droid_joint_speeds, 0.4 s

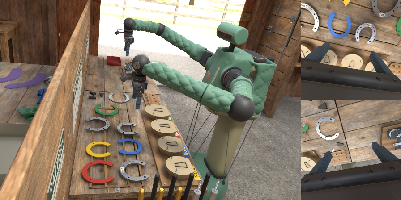R joints 111 51 -95 103 -75 98 -127, 756 -271 1156, 0 0 -100, 0 -100 0, 110. L joints 104 61 -93 101 -82 98 -140, 772 409 1091, 0 0 -100, 0 -100 0, 110. Torso joints 613. Base. Camera 997 1502 1664, -24 -86 -44, -97 19 15

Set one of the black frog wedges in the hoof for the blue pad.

[0.00, 0.00, 0.00, 0.00, 0.00, 0.00, 0.00, 0.00, 0.00, 0.00, 0.00, 0.00, 0.00, 0.00, 0.00, 0.00, 0.000, 0.057, -0.076, 0.004]
